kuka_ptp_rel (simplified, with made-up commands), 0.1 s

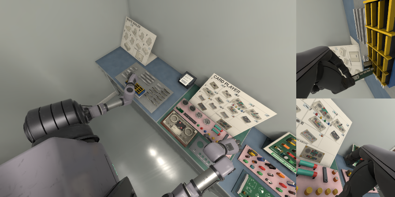R joints 12 -4 90 150 47 -156, 619 -189 138, 34 -19 -92, 88 -27 38, 96, tips 15 -12 123, 26 105 124, 5 106 125, -16 106 122, -40 102 103. L joints -19 28 87 -57 -52 28, 359 596 141, -9 93 -37, -99 -10 -2, 0, tips 22 -37 125, 21 -52 125, 5 -36 73, -11 -33 67, -26 -32 63. Torso joints 578. Base. Camera 193 51 869, 23 36 -90, 84 -55 0

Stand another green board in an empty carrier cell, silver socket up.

L: PTP_REL {A1 0.59, A2 -0.70, A3 -2.93, A4 -2.48, A5 1.83, A6 3.00}
